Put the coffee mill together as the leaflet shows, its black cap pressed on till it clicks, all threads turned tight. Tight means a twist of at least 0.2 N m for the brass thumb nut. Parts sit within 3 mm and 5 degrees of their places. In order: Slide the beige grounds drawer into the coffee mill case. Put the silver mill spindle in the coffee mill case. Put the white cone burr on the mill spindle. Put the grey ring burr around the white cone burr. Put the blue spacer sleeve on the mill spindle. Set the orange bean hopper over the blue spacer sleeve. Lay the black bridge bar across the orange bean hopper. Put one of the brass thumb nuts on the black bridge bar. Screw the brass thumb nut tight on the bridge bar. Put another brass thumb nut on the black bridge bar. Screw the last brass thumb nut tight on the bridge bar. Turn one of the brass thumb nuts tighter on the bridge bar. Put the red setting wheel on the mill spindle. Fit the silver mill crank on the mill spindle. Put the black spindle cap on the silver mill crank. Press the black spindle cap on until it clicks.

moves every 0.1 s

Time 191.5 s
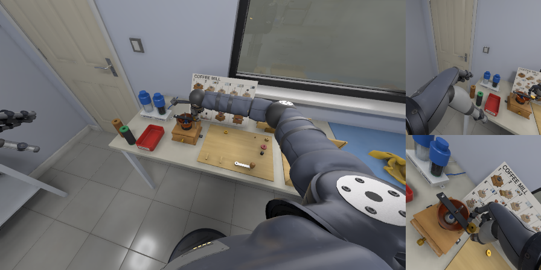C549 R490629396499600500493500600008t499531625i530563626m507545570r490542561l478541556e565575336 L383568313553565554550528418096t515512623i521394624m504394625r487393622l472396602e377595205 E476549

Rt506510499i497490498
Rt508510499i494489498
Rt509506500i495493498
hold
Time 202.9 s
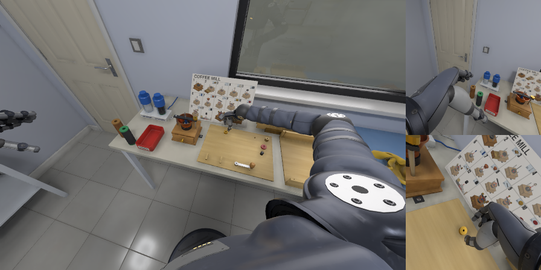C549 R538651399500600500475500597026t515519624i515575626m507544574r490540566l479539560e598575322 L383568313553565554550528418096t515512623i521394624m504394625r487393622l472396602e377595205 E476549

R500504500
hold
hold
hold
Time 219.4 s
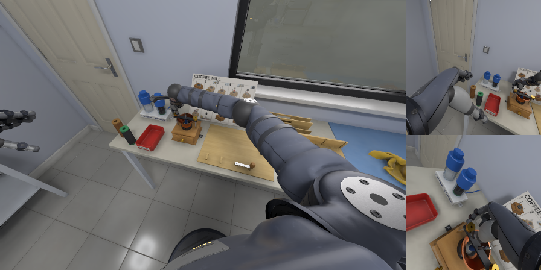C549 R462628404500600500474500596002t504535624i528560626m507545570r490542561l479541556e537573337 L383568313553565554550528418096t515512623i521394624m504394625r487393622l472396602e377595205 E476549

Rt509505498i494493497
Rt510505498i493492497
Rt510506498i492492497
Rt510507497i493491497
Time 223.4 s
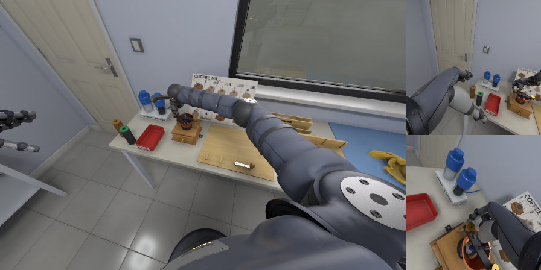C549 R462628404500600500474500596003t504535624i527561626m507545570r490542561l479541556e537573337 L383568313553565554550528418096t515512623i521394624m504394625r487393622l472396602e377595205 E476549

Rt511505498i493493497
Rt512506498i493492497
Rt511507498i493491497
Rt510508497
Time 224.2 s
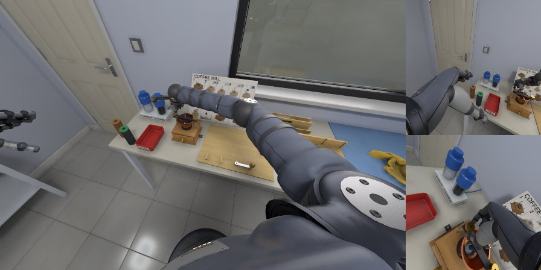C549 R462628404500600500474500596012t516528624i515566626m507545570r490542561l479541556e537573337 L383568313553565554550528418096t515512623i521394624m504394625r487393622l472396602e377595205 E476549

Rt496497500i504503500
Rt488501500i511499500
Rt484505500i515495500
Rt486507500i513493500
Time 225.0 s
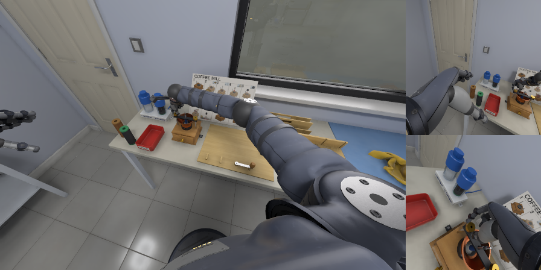C549 R462628404500600500474500596001t502536624i530560625m507545570r490542561l479541556e537573337 L383568313553565554550528418096t515512623i521394624m504394625r487393622l472396602e377595205 E476549

hold
Rt509504499i495493497
Rt509505499i494492497
Rt510505498i493492497
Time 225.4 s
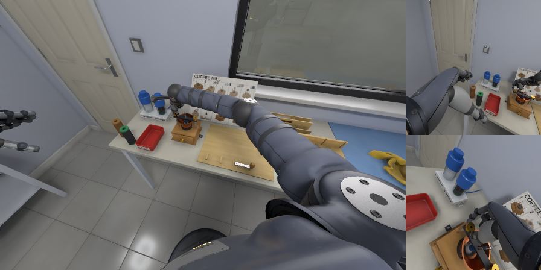C549 R462628404500600500474500596004t506534624i527562626m507545570r490542561l479541556e537573337 L383568313553565554550528418096t515512623i521394624m504394625r487393622l472396602e377595205 E476549

Rt510506498i492492497
Rt510507497i493491497
Rt510508497i494490497
Ri497490497
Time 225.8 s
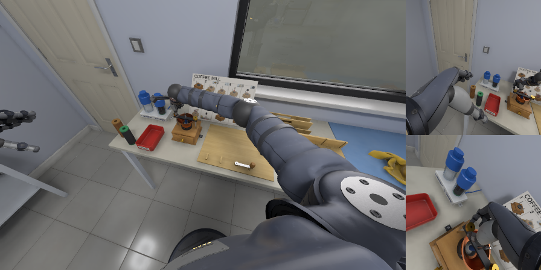C549 R462628404500600500474500596009t514530624i518564626m507545570r490542561l479541556e537573337 L383568313553565554550528418096t515512623i521394624m504394625r487393622l472396602e377595205 E476549

Rt504499500i498500500
Rt502497500i499503500
Rt501495500i499505500
Rt497496499i501503499
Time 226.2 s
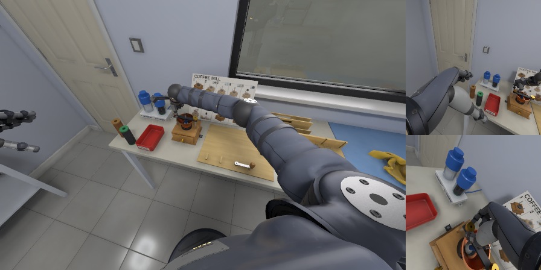C549 R462628404500600500474500596014t517527624i515567626m507545570r490542561l479541556e537573337 L383568313553565554550528418096t515512623i521394624m504394625r487393622l472396602e377595205 E476549

Rt491499500i508501500
Rt485504500i514496500
Rt485507500i515493500
Rt491508500i509492499
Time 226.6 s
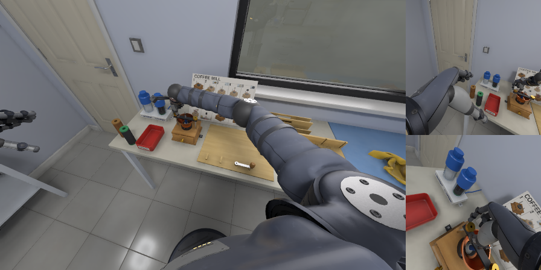C549 R462628404500600500474500596012t504528624i528565626m507545570r490542561l479541556e537573337 L383568313553565554550528418096t515512623i521394624m504394625r487393622l472396602e377595205 E476549

Rt499509500i500491499
Rt506510499i495490498
Rt508510499i493490498
Rt508505500i495493498
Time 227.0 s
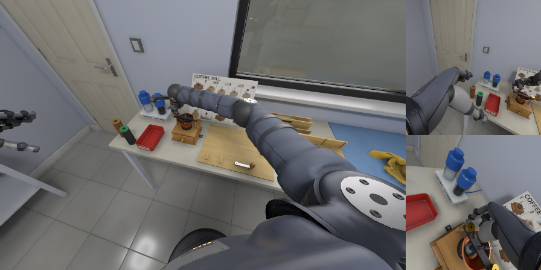C549 R462628404500600500474500596001t503536624i529559626m507545570r490542561l479541556e537573337 L383568313553565554550528418096t515512623i521394624m504394625r487393622l472396602e377595205 E476549

Rt508504499i495493497
Rt509504499i495494497
Rt510504498i494493497
Rt511505498i493493497
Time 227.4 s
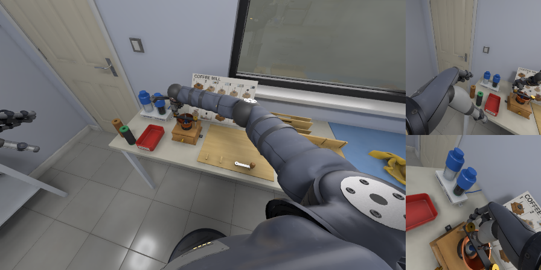C549 R462628404500600500474500596005t506534624i526561626m507545570r490542561l479541556e537573337 L383568313553565554550528418096t515512623i521394624m504394625r487393622l472396602e377595205 E476549

Rt511506497i493492497
Rt510508497i493492497
Rt509509497
Rt507510497
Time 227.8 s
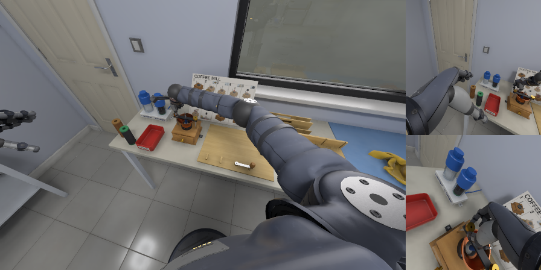C549 R462628404500600500474500596010t514529624i517564626m507545570r490542561l479541556e537573337 L383568313553565554550528418096t515512623i521394624m504394625r487393622l472396602e377595205 E476549

Rt503498500i498502500
Rt502496500i499505500
Rt500496500
Rt494498500i505503500
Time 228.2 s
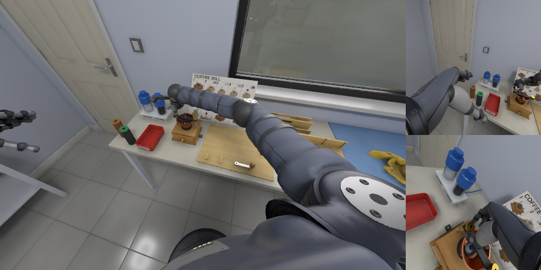C549 R462628404500600500474500596015t517526624i515568626m507545570r490542561l479541556e537573337 L383568313553565554550528418096t515512623i521394624m504394625r487393622l472396602e377595205 E476549

Rt487502500i512498500
Rt484506500i515494500
Rt488508500i511492500
Rt496509499i504492499
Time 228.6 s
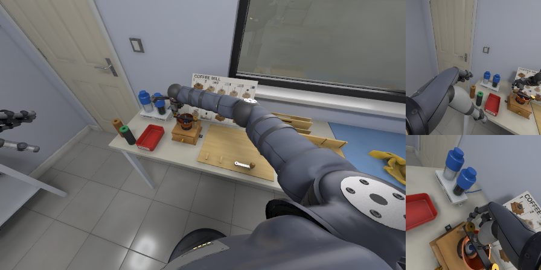C549 R462628404500600500474500596009t501530624i530564626m507545570r490542561l479541556e537573337 L383568313553565554550528418096t515512623i521394624m504394625r487393622l472396602e377595205 E476549

Rt504510499i497490498
Rt508510498i494489497
Rt508506500i494491498
Rt508505500i495492498
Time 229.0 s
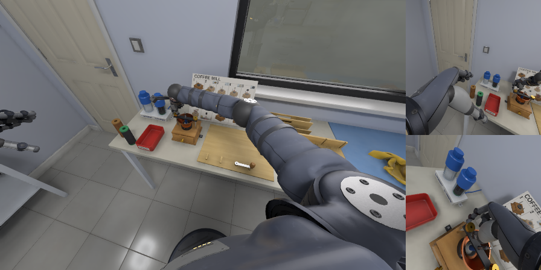C549 R462628404500600500474500596001t503536624i529560626m507545570r490542561l479541556e537573337 L383568313553565554550528418096t515512623i521394624m504394625r487393622l472396602e377595205 E476549

Rt509504499i495493497
Rt510505499i494493497
Rt511505498i493493497
Rt511506498i492492497
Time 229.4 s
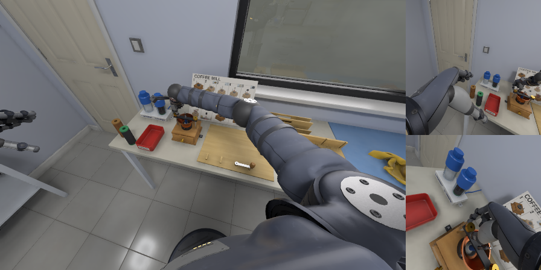C549 R462628404500600500474500596006t506533624i525562626m507545570r490542561l479541556e537573337 L383568313553565554550528418096t515512623i521394624m504394625r487393622l472396602e377595205 E476549

Rt512507497i493492497
R500500499t510508497i494490497
Rt508509497i497490497
Rt504499500i498501500
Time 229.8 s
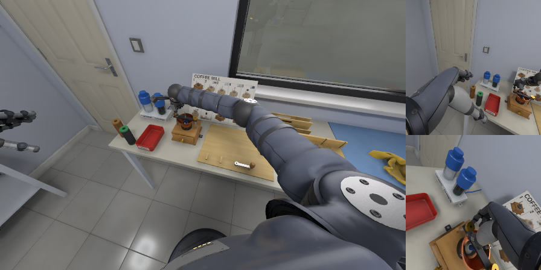C549 R462628404500600500474500596009t515530624i515564626m507545570r490542561l479541556e537573337 L383568313553565554550528418096t515512623i521394624m504394625r487393622l472396602e377595205 E476549

Rt503496500i500504500
Rt502495500i499505500
Rt497496500i503503500
Rt489499500i509500500
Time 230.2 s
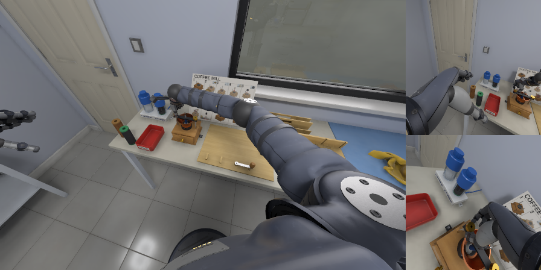C549 R461628404500600500474500596016t517526624i515569626m507545570r490542561l479541556e537573337 L383568313553565554550528418096t515512623i521394624m504394625r487393622l472396602e377595205 E476549

Rt484504500i514495500
Rt485507500i514493500
Rt493509500i507492499
Rt502510499i500491498
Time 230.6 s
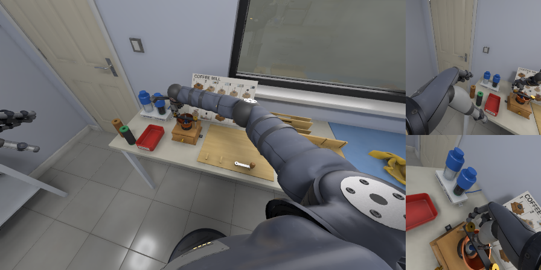C549 R462628404500600500474500596008t500531624i531562626m507545570r490542561l479541556e537573337 L383568313553565554550528418096t515512623i521394624m504394625r487393622l472396602e377595205 E476549

Rt508511499i495489498
Rt509507500i494491498
Rt508505500
Ri494493497
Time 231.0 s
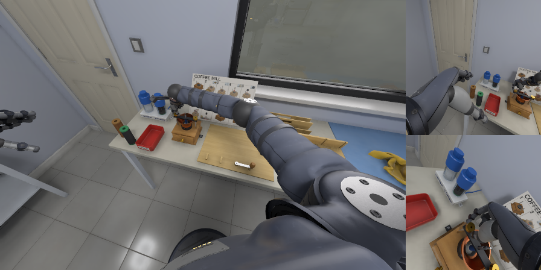C549 R461628404500600500474500596002t504535624i529560626m507545570r490542561l479541556e537573337 L383568313553565554550528418096t515512623i521394624m504394625r487393622l472396602e377595205 E476549

Rt509505498i494493497
Rt509505498i493493497
Rt510505497i493492496
Rt510507497i493491496
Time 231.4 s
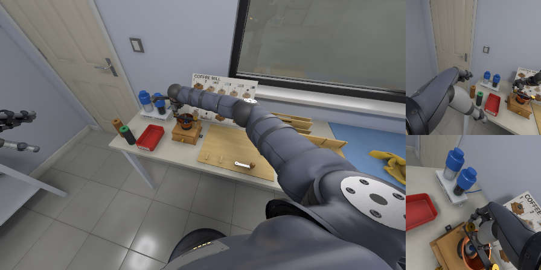C549 R462628404500600500474500596007t509532624i523564626m507545570r490542561l479541556e537573337 L383568313553565554550528418096t515512623i521394624m504394625r487393622l472396602e377595205 E476549

Rt510508497i494490497
Rt508509497
Rt504499500i497500500
Rt502497500i499502500
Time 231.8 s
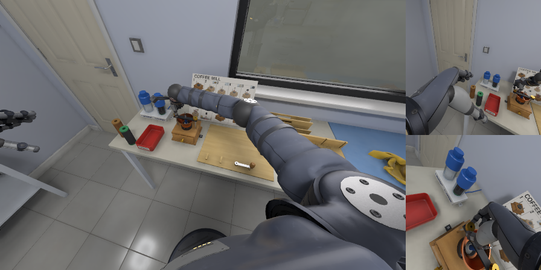C549 R462629404500600500474500596010t517530624i515565626m507545570r490542561l479541556e537573337 L383568313553565554550528418096t515512623i521394624m504394625r487393622l472396602e377595205 E476549

Rt501495500i499504500
Rt499496500i501503500
R500500500t492498500i507502500
Rt486503500i513498500
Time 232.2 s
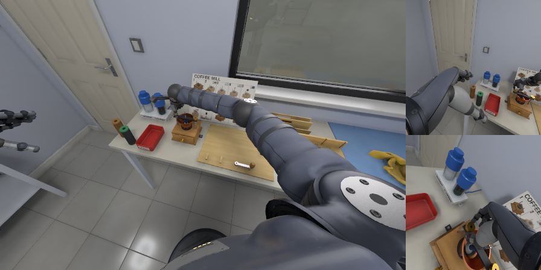C549 R462628404500600500474500596016t515525624i517568626m507545570r490542561l479541556e537573337 L383568313553565554550528418096t515512623i521394624m504394625r487393622l472396602e377595205 E476549

Rt484507500i515494500
Rt489508499i510492499
Rt498509500i502491499
Rt505510499i495490498
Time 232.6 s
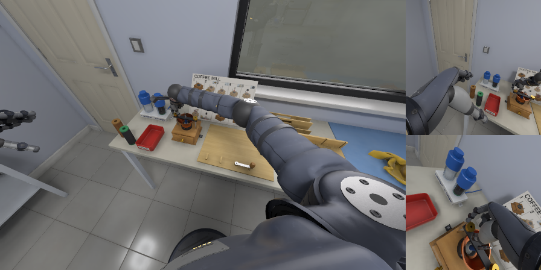C549 R462629404500600500474500596005t500533624i531561625m507545570r490542561l479541556e537573337 L383568313553565554550528418096t515512623i521394624m504394625r487393622l472396602e377595205 E476549

Rt508510499i493490498
Rt508505500i495492498
Ri496493498
Rt509504499i495493497
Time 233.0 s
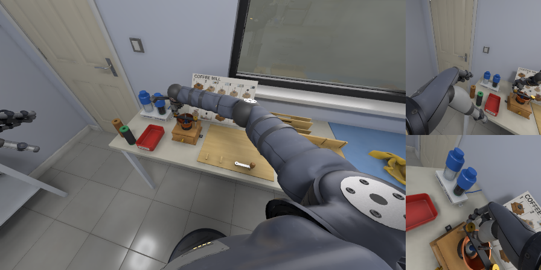C549 R462628404500600500474500596002t503536624i528560626m507545570r490542561l479541556e537573337 L383568313553565554550528418096t515512623i521394624m504394625r487393622l472396602e377595205 E476549

Rt510504498i494493497
Rt511505498i493493497
Rt511506498i493493497
Rt511508498i494492497
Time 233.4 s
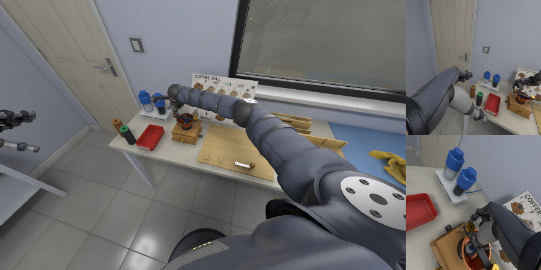C549 R462629404500600500474500596008t509531624i521563626m507545570r490542561l479541556e537573337 L383568313553565554550528418096t515512623i521394624m504394625r487393622l472396602e377595205 E476549

Rt510509497i495491497
hold
Rt504499499i498501500
Rt502496500i499504500
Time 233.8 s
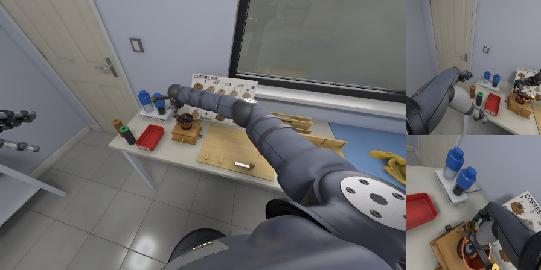C549 R462629404500600500474500596011t516529624i515564626m507545570r490542561l479541556e537573337 L383568313553565554550528418096t515512623i521394624m504394625r487393622l472396602e377595205 E476549

Rt501496500i499505500
Rt495497500i504503500
Rt488501500i510499500
Rt484505500i515495500
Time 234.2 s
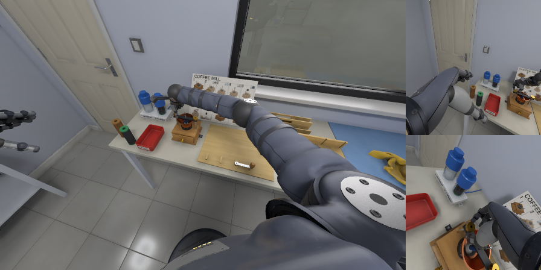C549 R462629404500600500474500596016t512525624i519568626m507545570r490542561l479541556e537573337 L383568313553565554550528418096t515512623i521394624m504394625r487393622l472396602e377595205 E476549

Rt486507500i513493500
Rt495508499i506492499
Rt503510499i498490498
Rt508511498i494489497
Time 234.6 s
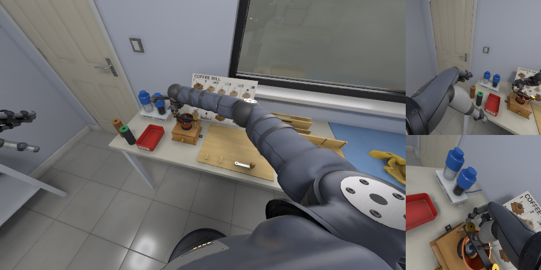C549 R462629404500600500474500596003t501534624i531560625m507545570r490542561l479541556e537573337 L383568313553565554550528418096t515512623i521394624m504394625r487393622l472396602e377595205 E476549

Rt508507500i494491498
Rt508505500i495492498
Rt508505499i494493497
Rt509505498i494493497
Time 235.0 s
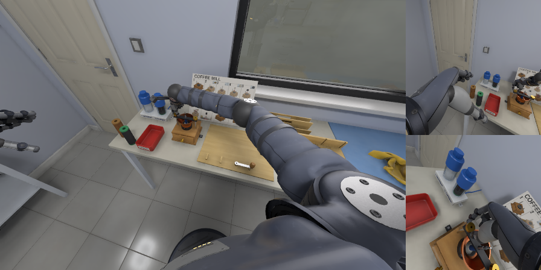C549 R461628404500600500474500596004t504534624i527561626m507545570r490542561l479541556e537573337 L383568313553565554550528418096t515512623i521394624m504394625r487393622l472396602e377595205 E476549

Rt510505498i493493497
Rt511506498i493492497
Rt511507498i493492497
Rt511508497i494491497
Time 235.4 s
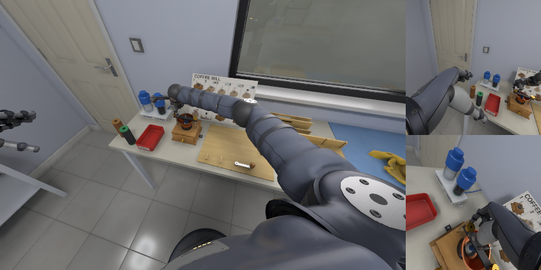C549 R462629404500600500474500596009t511530624i519564626m507545570r490542561l479541556e537573337 L383568313553565554550528418096t515512623i521394624m504394625r487393622l472396602e377595205 E476549

Rt509509497
Rt505499500i498500500
Rt503497500i499503500
Rt502495500i499505500
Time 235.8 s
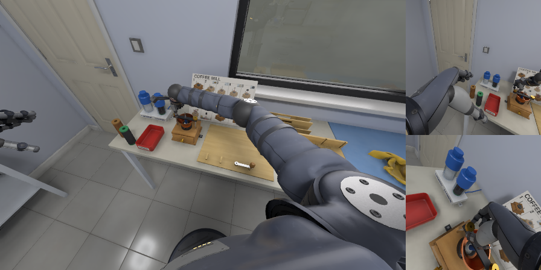C549 R462629404500600500474500596013t517528624i515566626m507545570r490542561l479541556e537573337 L383568313553565554550528418096t515512623i521394624m504394625r487393622l472396602e377595205 E476549

Rt499496500i502504500
Rt491499500i508501500
Rt485504500i514496500
Rt484507500i515493500
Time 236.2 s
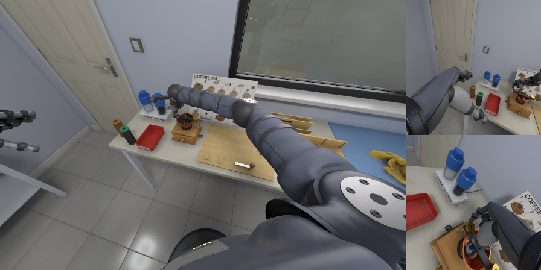C549 R462629404500600500474500596014t506527624i526567626m507545570r490542561l479541556e537573337 L383568313553565554550528418096t515512623i521394624m504394625r487393622l472396602e377595205 E476549

Rt491508499i509492499
Rt499509499i500491498
Rt506511499i494490498
Rt508510499i493489497
